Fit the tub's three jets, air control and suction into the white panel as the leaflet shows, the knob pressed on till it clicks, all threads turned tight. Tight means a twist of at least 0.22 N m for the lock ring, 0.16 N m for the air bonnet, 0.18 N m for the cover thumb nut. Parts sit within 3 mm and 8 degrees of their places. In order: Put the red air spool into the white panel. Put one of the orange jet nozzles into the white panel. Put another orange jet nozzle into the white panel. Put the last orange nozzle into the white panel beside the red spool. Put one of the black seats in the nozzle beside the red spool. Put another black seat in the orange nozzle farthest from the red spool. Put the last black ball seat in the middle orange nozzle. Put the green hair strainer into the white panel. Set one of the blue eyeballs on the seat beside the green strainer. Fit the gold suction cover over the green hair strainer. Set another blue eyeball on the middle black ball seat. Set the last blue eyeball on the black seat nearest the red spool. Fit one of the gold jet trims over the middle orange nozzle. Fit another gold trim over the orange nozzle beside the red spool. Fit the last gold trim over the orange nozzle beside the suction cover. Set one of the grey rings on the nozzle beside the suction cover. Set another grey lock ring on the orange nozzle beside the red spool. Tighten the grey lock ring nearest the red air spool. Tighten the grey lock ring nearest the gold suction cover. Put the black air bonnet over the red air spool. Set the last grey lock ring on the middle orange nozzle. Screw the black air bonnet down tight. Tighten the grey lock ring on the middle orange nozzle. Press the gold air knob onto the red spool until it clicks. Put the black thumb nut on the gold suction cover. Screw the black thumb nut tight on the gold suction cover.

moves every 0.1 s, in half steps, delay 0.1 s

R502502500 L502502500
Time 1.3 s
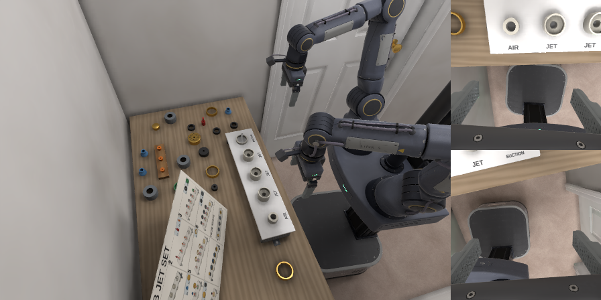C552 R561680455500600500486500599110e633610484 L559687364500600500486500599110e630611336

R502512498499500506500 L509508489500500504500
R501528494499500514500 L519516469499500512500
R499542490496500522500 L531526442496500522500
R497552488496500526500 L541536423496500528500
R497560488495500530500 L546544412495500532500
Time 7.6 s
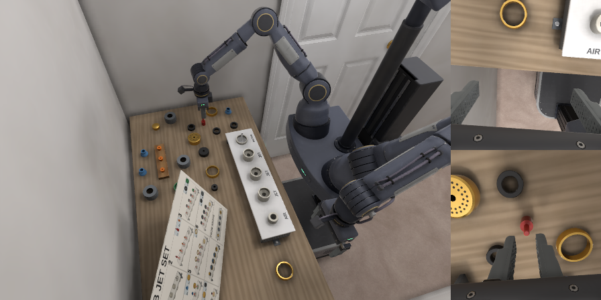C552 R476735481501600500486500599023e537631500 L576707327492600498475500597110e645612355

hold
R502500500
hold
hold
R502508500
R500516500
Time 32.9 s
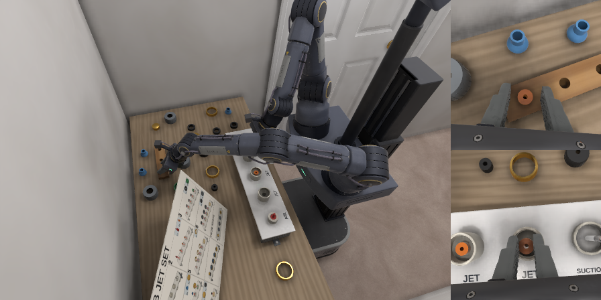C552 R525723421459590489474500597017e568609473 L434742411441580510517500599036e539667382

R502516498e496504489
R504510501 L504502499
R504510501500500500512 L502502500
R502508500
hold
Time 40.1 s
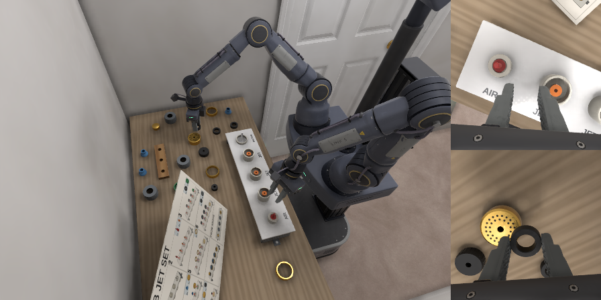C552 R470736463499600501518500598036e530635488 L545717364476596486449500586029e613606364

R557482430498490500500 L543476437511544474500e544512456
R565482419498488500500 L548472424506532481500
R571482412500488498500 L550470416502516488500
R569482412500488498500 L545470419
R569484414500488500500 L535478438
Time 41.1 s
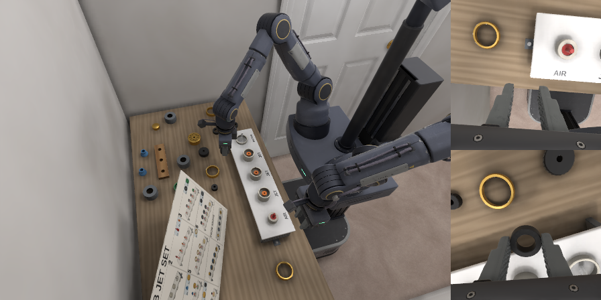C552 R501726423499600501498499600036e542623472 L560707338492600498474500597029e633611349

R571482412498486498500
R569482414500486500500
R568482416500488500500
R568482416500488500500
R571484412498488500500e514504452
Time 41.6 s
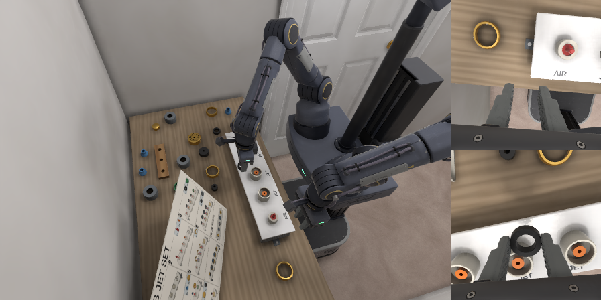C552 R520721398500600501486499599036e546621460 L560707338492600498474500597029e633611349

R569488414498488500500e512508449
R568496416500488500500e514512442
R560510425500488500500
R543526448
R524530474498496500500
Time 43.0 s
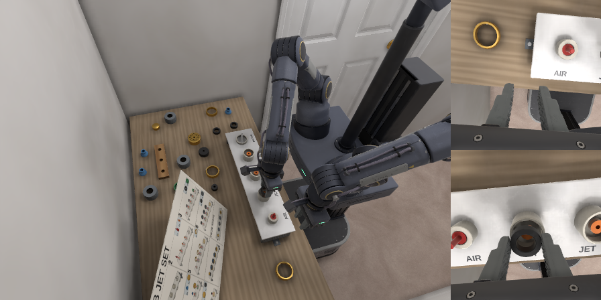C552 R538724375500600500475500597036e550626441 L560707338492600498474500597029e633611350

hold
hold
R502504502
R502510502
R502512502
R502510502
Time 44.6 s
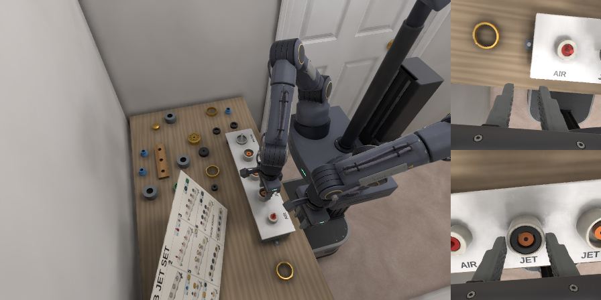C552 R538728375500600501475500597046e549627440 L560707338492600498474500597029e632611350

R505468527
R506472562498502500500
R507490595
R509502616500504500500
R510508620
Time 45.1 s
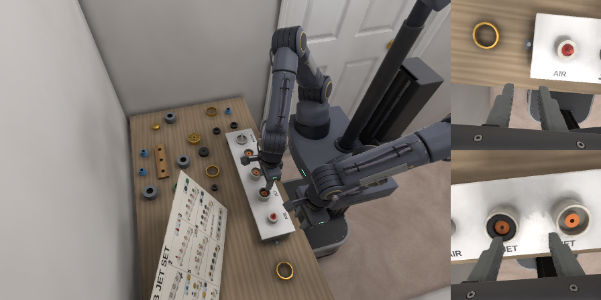C552 R539723386500600500476500597053e551621450 L560707338492600498474500597029e632611350

R508510622500504500500
R503510623500504500500 L502502502
R497508624500504500500
R490510620502504500500
R480510618502504500500
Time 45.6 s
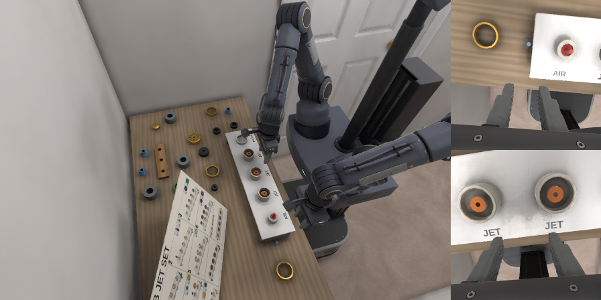C552 R540725417500600499479501598053e557613472 L560707338492600498474500597029e632611350

R472510617
R462510617500504500500
R455510611
R447510608502504500500
R444512605
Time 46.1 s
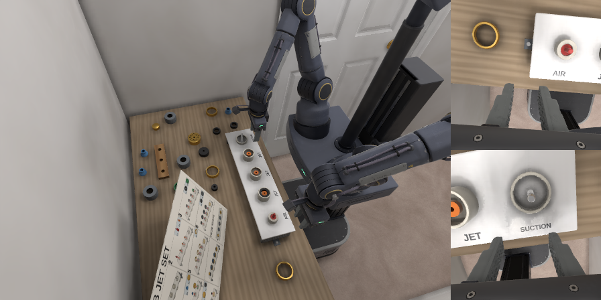C552 R532727447500600499482501598053e563612490 L560707338492600498474500597029e632611350

R441520600502504500500
R440530596
R443548590500504500500
R451564578500504502500e449530518
R469568551
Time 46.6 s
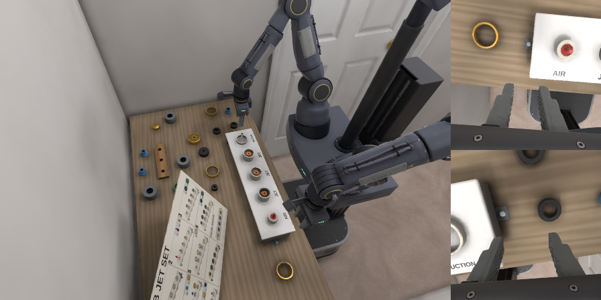C552 R517733472501600499484501599053e560615497 L560707338492600498474500597029e632611350

R487558524
R496536507
hold
hold
hold
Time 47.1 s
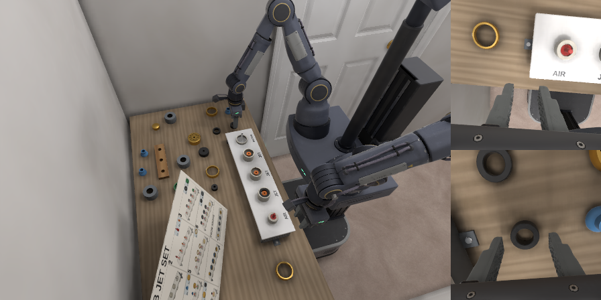C552 R512745479500600499486501599053e550621498 L560707338492600498474500597029e632611350

hold
hold
R500502498
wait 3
R502510500
R502518500
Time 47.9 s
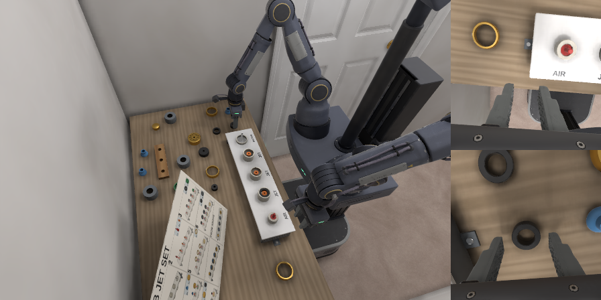C552 R512744479500600500486500599053e550621498 L560707338492600498474500597029e632611350

R502522500
R502518500500502500460
R502512500500502500460
R500506500500500500460
R500504500
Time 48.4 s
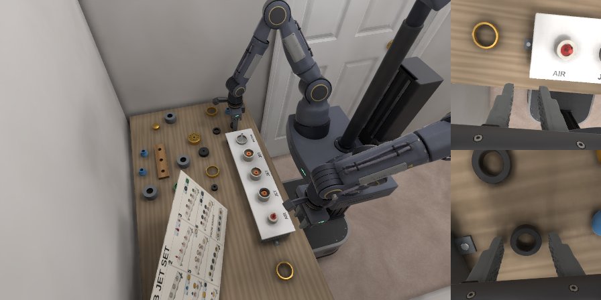C552 R512748479500600500487500599053e547623497 L560707338492600498474500597029e632611350

R502504500500500500460
R502502498500500500463
hold
R502502500
hold
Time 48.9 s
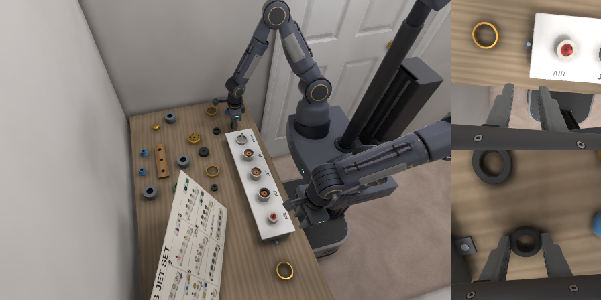C552 R512749479500600500486500599036e546623497 L560707338492600498474500597029e632611350

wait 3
R502480498
R503454495
R507430477
R513420458
R517418438
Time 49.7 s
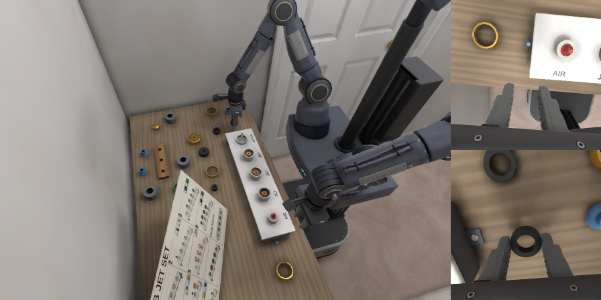C552 R513740477500600500486500599036e553619498 L560707338492600498474500597029e632611350

R519424426500496500500
R521436419500488500500
R522444415500480500500
R523456409500476500500
R524470403500476498500
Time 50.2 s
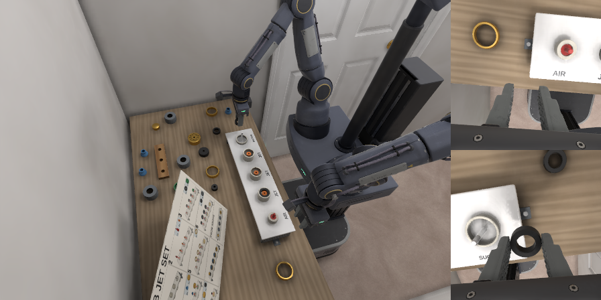C552 R517721458499600500479500598036e564613495 L560707338492600498474500597029e632611350

R525488399498476498500
R527502397498476500500
R527516399498476500500
R526526403500476500500
R519530426500482500500
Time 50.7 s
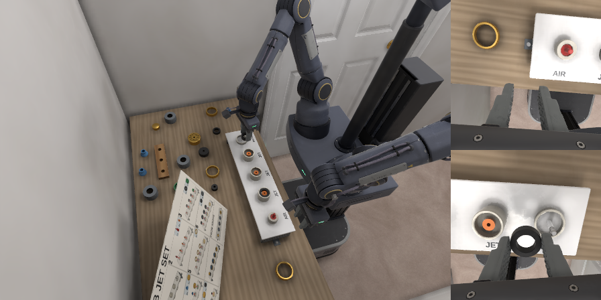C552 R523718432500600500458500591036e557614485 L560707338492600498474500597029e632611350

R513528456498490502500
R506518479
hold
R502502502500500500500
hold
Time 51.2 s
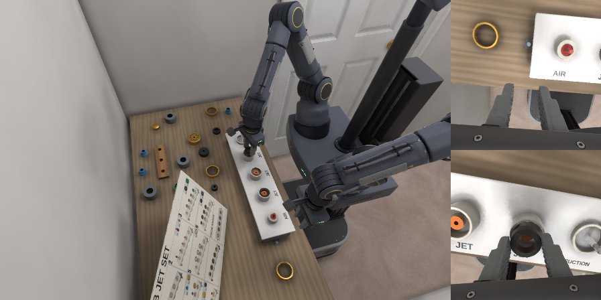C552 R526723421500600500450500587036e552616476 L560707338492600498474500597029e633611350

R502502502
R500504502
R500508502
R502512502
R502512502
R502510502
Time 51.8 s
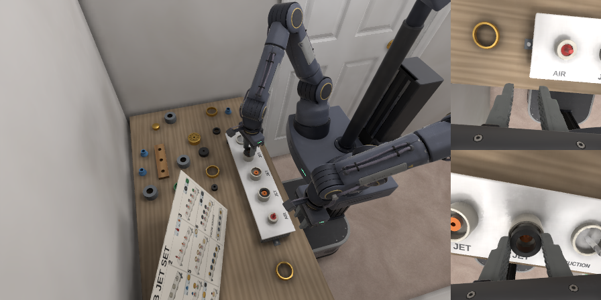C552 R526725421500600500450500587036e551616475 L560707338492600498474500597029e632611350

R500510500
R502510500
R502510500500500500510
R502508502
hold
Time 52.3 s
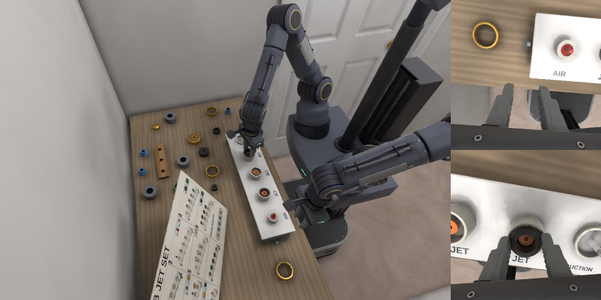C552 R526727421500600500450500587036e550617474 L560707338492600498474500597029e632611350

hold
hold
hold
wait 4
R504502503
hold
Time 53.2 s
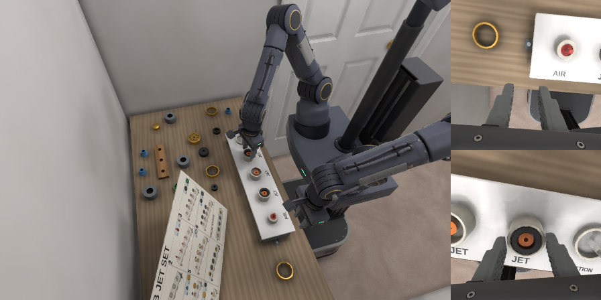C552 R526727421500600500450500587046e550617474 L560707338492600498474500597029e632611350

R502502502
hold
hold
R496484509500502500507
R487472522500504500500
R468478549500510500500
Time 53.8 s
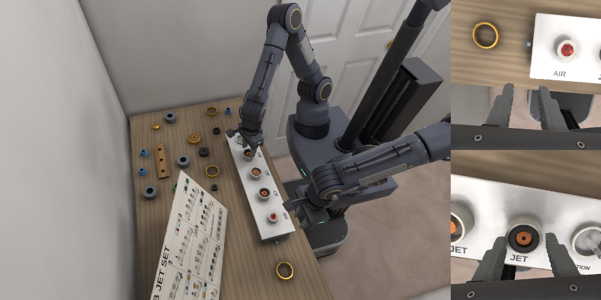C552 R525725422500600500451500587046e550617475 L560707338492600498474500597029e632611350

R448496577500514500500
R436508593500516500500
R436514595500516500500
R435518597500518500500
R435520597500518502500
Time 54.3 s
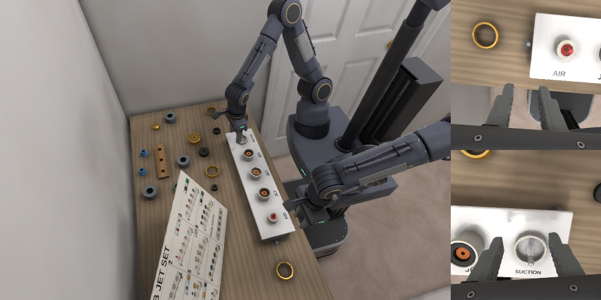C552 R511725442501600500462501593053e552617485 L560707338492600498474500597029e632611350

R433528597502518502500
R436536591502516502500
R442554582502516500500e461532523
R451568572500516500500
R468570547500512500500
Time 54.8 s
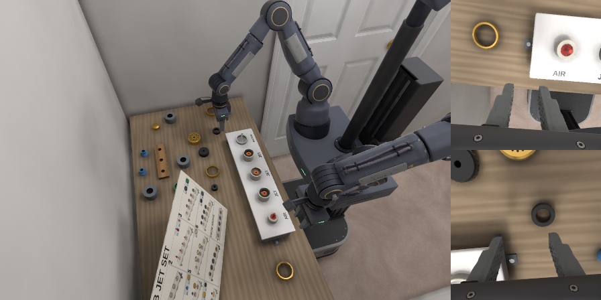C552 R494735465501600500477500597053e546622492 L560707338492600498474500597029e632611350

R487558522500508502500
R498534508
R502512502
hold
hold
hold
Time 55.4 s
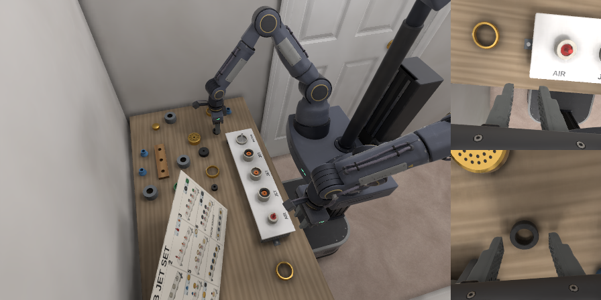C552 R491745470500600500482500598053e538628493 L560707338492600498474500597029e633611350

hold
R502500498
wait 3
R500510500
R500518500
R502522500
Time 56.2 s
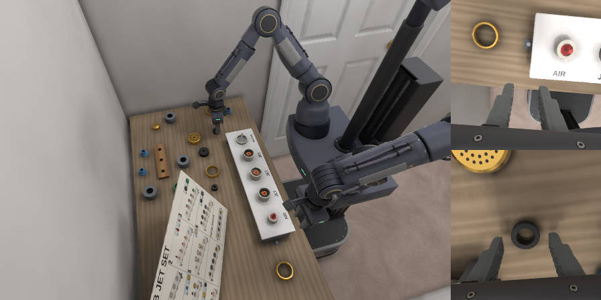C552 R491745470500600500482500598053e538628493 L560707338492600498474500597029e633611350

R502518500500500500460
R502514500500500500460
R502508500500500500460
hold
R502502500500500500460
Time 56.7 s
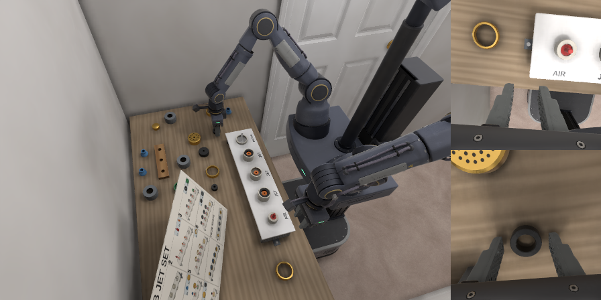C552 R491749469500600500482500598051e536630492 L560707338492600498474500597029e633611350

R500502500500500500463
hold
R502500500
hold
hold
R502502500
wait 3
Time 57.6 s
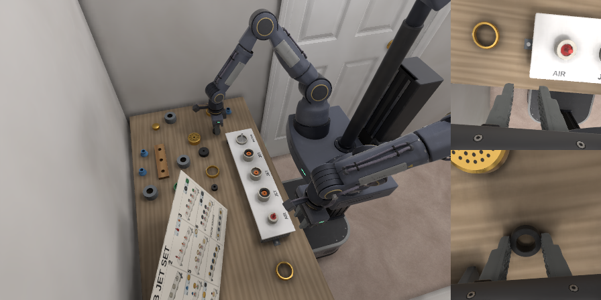C552 R491749469500600500482500598035e536630492 L560707338492600498474500597029e633611350

R503476496
R508448489500496500500
R521426468500492500500
R534422444500490500500
R544426425500488500500
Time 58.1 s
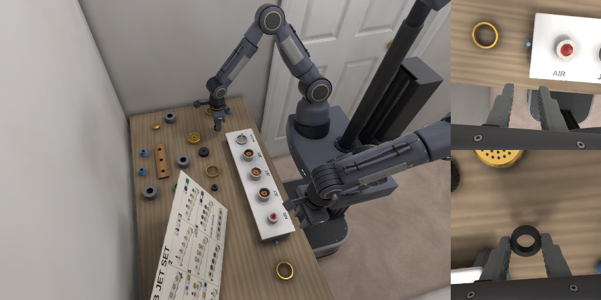C552 R494738465500600500478500598035e541626493 L560707338492600498474500597029e633611350

R550432416500488500500
R550444414500488500500
R551450412500488500500
R556458407500488498500
R558466406500488498500
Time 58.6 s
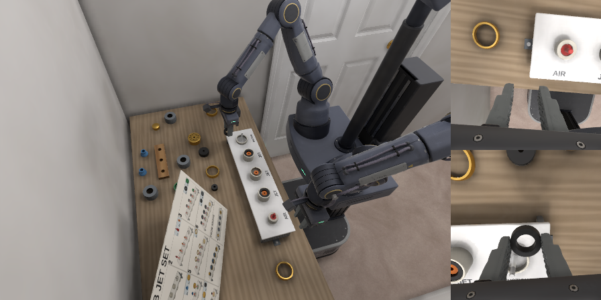C552 R506721443500600500468500595035e551617487 L560707338492600498474500597029e632611350

R556478403500488500500
R560488398498486500500
R560502398498486500500
R559512400498488500500
R557518401500488500500
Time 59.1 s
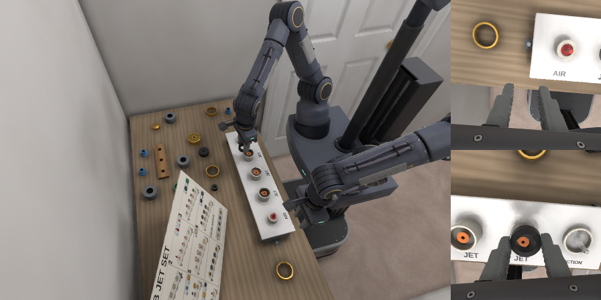C552 R521718417500600500457500590035e552616476 L560707338492600498474500597029e632611350

R556522405500488500500e485516434
R545526428498490500500
R530526451
R515516477498498500500
hold
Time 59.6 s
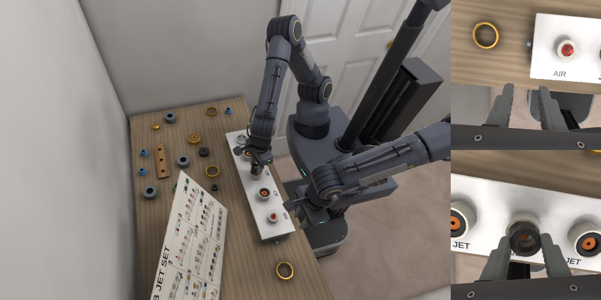C552 R532723398500600500451500587035e549620460 L560707338492600498474500597029e632611350

R502502502
hold
hold
R502506502
R502508502
